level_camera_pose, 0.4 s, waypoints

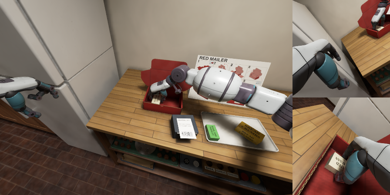R 72 551 545, 3 99 10, -97 0 24, 30, tips 22 24 153, 22 93 155, 9 56 79. L -413 343 312, 6 98 17, -31 18 -93, 49, tips 21 -11 153, 21 -105 155, 8 -54 93. Base. Head -2 44. Camera 591, 0 70 71, 100 0 0
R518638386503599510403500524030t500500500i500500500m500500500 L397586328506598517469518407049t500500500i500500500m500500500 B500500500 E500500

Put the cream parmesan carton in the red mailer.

R518640386503599510403500524015t500509498i501490499 Lt500499500
